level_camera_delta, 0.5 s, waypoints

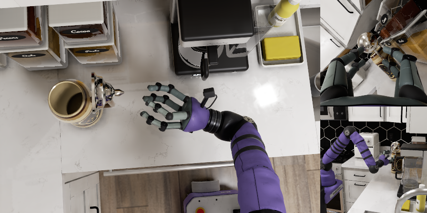R -21 828 119, -94 -21 27, 6 68 73, 43, tips 19 -29 147, 18 29 146, -18 29 147, -18 -29 147. Camera 1062, 1 99 13, 100 -1 0

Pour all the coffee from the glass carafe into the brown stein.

R605543506527525482499t500500500i500500500m500501500r500499500
